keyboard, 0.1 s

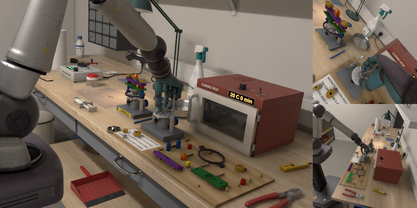R 50 349 1055, 0 100 0, 54 0 84, 30, tips 15 25 124, 25 70 125, 5 70 126, -10 41 58, -22 40 53. Base. Camera 456, 2 31 95, 100 -7 0

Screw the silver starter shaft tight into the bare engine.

> z3 ring 0 -1 2 little 0 -1 2
